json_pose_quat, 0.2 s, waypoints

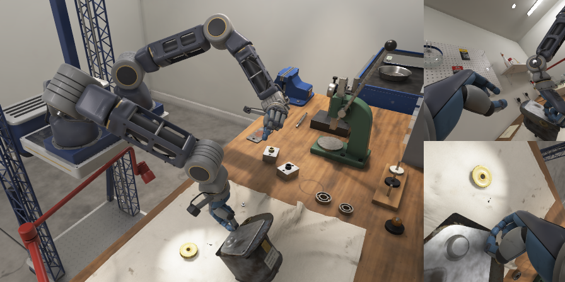R 841 -170 77, 71 3 -70, -66 36 -66, 0, tips 14 31 90, 15 48 92, 5 38 53, -8 36 47. L 809 47 233, 19 -89 -41, -40 32 -86, 6, tips 13 -26 104, 13 -53 105, 5 -36 62, -8 -34 55. Camera 1123 -674 704, -48 70 -54, 83 56 -1
{"right": {"position": [0.841, -0.170, 0.077], "rotation": [0.327, -0.525, 0.758, -0.206], "gripper": 0.000, "thumb": [0.014, 0.031, 0.090], "index": [0.015, 0.048, 0.092], "middle": [0.005, 0.038, 0.053], "ring": [-0.008, 0.036, 0.047]}, "left": {"position": [0.809, 0.047, 0.233], "rotation": [0.031, 0.225, -0.810, 0.540], "gripper": 0.006, "thumb": [0.013, -0.026, 0.104], "index": [0.013, -0.053, 0.105], "middle": [0.005, -0.036, 0.062], "ring": [-0.008, -0.034, 0.055]}}

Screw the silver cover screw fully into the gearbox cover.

{"right": {"position": [0.840, -0.171, 0.077], "rotation": [0.332, -0.512, 0.766, -0.201], "gripper": 0.001, "thumb": [0.014, 0.028, 0.090], "index": [0.015, 0.050, 0.092], "middle": [0.005, 0.038, 0.052], "ring": [-0.008, 0.035, 0.048]}, "left": {"gripper": 0.007}}
